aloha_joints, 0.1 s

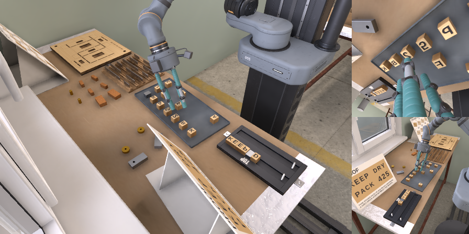R joints 90 -80 44 94 21 61 -49, 469 -86 870, 3 48 -88, -6 -88 -48, 42. Torso joints 721. Base. Camera 948 442 1474, -48 -55 -69, -74 68 -3
[1.574, -1.401, 0.774, 1.635, 0.361, 1.061, -0.847, 0.33, 0.721, 0.000, 0.000, 0.000]

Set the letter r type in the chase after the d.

[1.564, -1.272, 0.804, 1.558, 0.273, 1.151, -0.919, 0.33, 0.719, 0.000, 0.000, 0.000]
